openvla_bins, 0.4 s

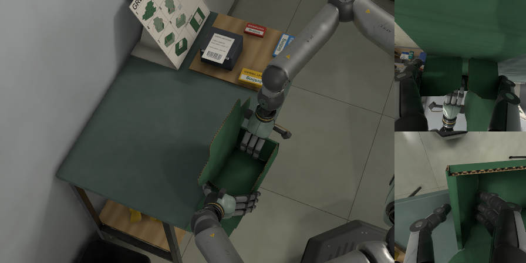R 186 35 1752, -10 57 81, -48 69 -54, 46, tips 0 -27 145, 23 40 147, 0 36 147, -23 35 147. L 101 183 1667, 35 -27 90, -91 -32 26, 126, tips 0 83 141, 23 -78 144, 0 -79 144, -23 -81 143. Base. Camera 2371, -5 -51 -86

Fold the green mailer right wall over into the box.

129 128 135 149 138 122 75 128 133 128 128 128 128 128 128 128 128 128 128 128 128 128 128 128 128 255 128 128 128 128 128 128 128 128 128 128 128 128 128 128 128
